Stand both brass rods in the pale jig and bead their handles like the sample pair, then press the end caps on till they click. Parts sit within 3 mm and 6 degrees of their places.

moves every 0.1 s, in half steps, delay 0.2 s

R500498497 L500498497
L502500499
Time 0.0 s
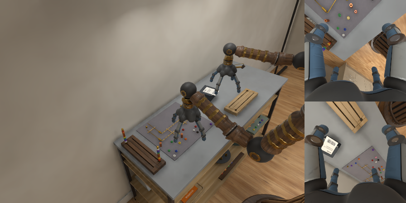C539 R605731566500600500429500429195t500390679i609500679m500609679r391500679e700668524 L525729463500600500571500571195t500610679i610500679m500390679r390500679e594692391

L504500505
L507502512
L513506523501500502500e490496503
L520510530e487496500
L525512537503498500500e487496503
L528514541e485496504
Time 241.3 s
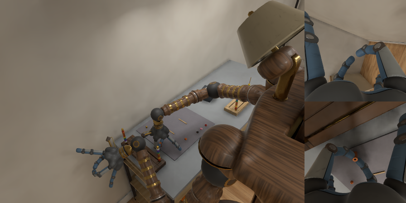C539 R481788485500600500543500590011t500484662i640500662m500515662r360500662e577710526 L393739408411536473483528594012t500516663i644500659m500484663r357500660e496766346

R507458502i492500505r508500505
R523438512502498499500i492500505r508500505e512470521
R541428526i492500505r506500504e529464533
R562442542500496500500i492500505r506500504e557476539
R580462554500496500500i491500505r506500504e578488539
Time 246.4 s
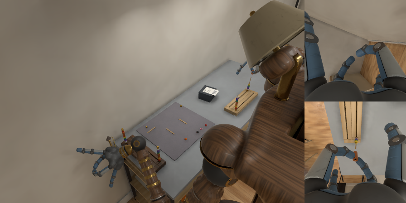C539 R673739614500600500504500600011t500485662i616500677m500516663r385500677e707671515 L394738409411536473483528594012t500516663i644500659m500484663r357500660e496766346

R498496494
hold
hold
R499510498
R499524498
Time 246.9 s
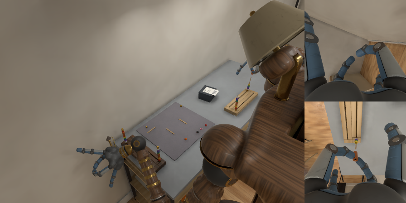C539 R673739614500600500504500600011t500485662i616500677m500516663r385500677e708671515 L394738409411536473483528594012t500516663i644500659m500484663r357500660e495766346

R499530498
R499526498
R499520498m499493495
R500512497
R499504496
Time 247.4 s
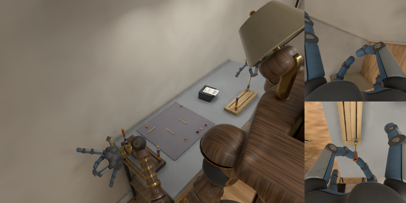C539 R672746614500600500504500600011t500485662i616500677m500516663r385500677e707675515 L394738409411536473483528594012t500516663i644500659m500484663r357500660e495766346

hold
hold
hold
R500514497e495504504
R500532497e492514506
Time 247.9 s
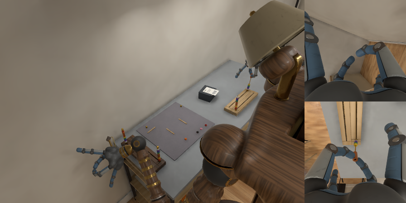C539 R672747614500600500504500600011t500485662i616500677m499516663r385500677e707676515 L394738409411536473483528594012t500516663i644500659m500484663r357500660e496766346

R499550498e491524505
R499558498e490532503
R500548497e489528506
R500534497e491518505
R500516497
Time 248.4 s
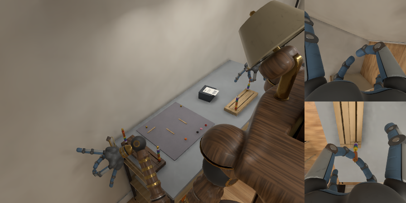C539 R672760615500600500503500600011t500485662i616500677m499516662r385500677e705681515 L394738409411536473483528594012t500516663i644500659m500484663r357500660e496766346

hold
hold
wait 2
Rt500502499m501496498
Rt500500501m500499500
Rt500499500m500501500
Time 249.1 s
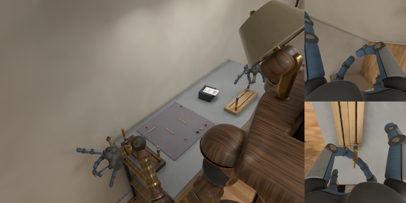C539 R672763615500600500504500600011t500485662i616500677m499516662r385500677e705683515 L394738409411536473483528594012t500516663i644500659m500484663r357500660e496766346

Rt500498499m500502499
Rt500498499m500502499
Rt500497499m500503499
Rt500497500i502500499m500504500r498500499
Rt500497500i515500492r485500492
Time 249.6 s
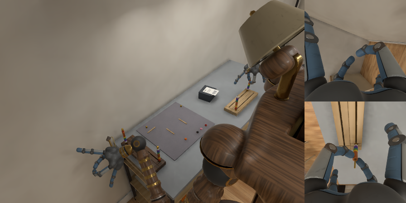C539 R672763615500600500504500600016t500483662i616500677m499518662r385500677e705683515 L394738409411536473483528594012t500516663i644500659m500484663r357500660e496766346

Ri520500489r479500489
Ri520500488r483500490
R500486497i515500489m501500500r484500489
R500466497i511500491r490500492
R499438496i508500494r491500493
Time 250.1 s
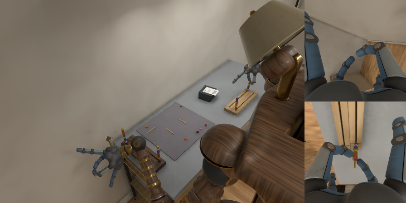C539 R672763615500600500504500600023t500479662i634500667m499521662r366500667e705683515 L394738409411536473483528594012t500516663i644500659m500484663r357500660e496766346

R498412494t500499501e505458503
R481412480i502500498e508454501
R453432458e512468493
R429458441r499500499e511486491
R420480433e508502491
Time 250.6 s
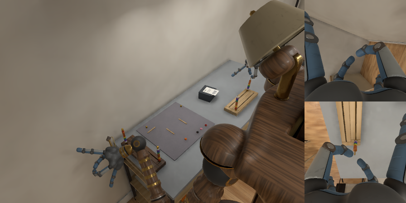C539 R670746613500600501504499600024t500478663i645500658m500521662r355500659e707675514 L394738409411536473483528594012t500516663i644500659m500484663r357500660e496766346

R416494429498498501500e505510493
R414500428e502512496
R414500426e495510504
R414498426e494510505
R415498427e487508513
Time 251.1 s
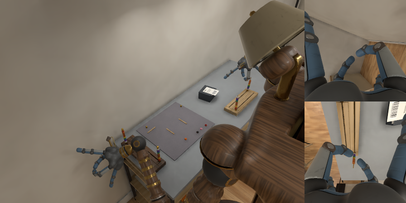C539 R649741596501600501503499600024t500478663i645500658m500521662r354500658e711674511 L394738409411536473483528594012t500516663i644500659m500484663r357500660e496766346

R414498428e484512515
R414498428e478514520
R414498428e476506525
R414500426498498501500e473506527
R414498426e462510533
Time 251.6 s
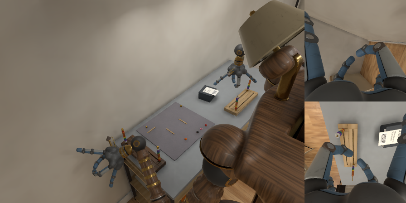C539 R625740577501600501503499600024t500478663i646500658m500521662r354500658e708676513 L393738409411536473483528594012t500516663i644500659m500484663r357500660e496765346

R415496427e459510536
R415498427e456508538
R415502430e446514541
R416512432498498501500e443518541
R419524432e439524539
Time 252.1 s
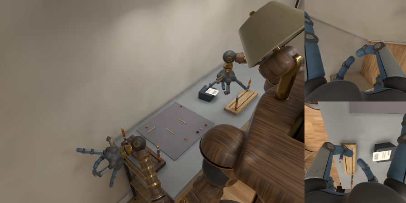C539 R601740557501600501502499600024t500478663i646500658m500521662r354500658e699677522 L394739409411536473483528594012t500516663i644500659m500484663r357500660e495766346

R423536434e437530536
R424544435e437534533
R426546434e430538531
R426546434e423540529
R426546437e419538527
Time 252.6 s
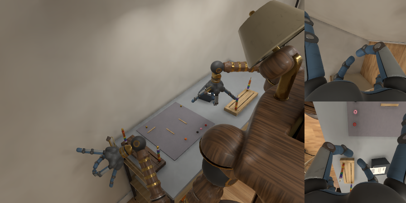C539 R579748539500600501502499600024t500478663i646500657m500521662r354500658e682684533 L394738409411536473483528594012t500516663i644500659m500484663r357500660e496766346

R424546435e416540524
R424546435498498501500e413542519
R424546435e410542513
R426546437e409540509
R426544437e409540505
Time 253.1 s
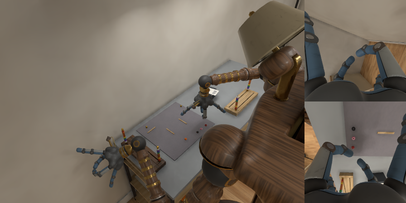C539 R557762522501600500501500600024t500478663i646500657m500521662r354500658e659695540 L393739409411536473483528594012t500516663i644500659m500484663r357500660e495766346

R427546436e405542497
R428544437e410538493
R431542440e412536489
R441536450501498502500e426530488
R458526464e447522489
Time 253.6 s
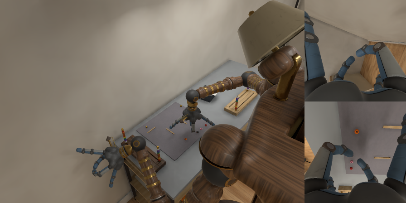C539 R536775505501600500501500600024t500478663i646500657m500521662r354500658e633706541 L393739409411536473483528594012t500516663i644500659m500484663r357500660e496766346

R477514478e474512493
R492504491500500503500
R502498499
hold
hold
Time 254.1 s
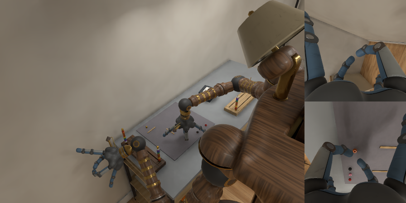C539 R525782497501600500500500600024t500478663i646500657m500521662r354500658e620711539 L393739408411536473483528594012t500516663i644500659m500484663r357500660e496766346

hold
hold
R503500500
hold
hold
hold
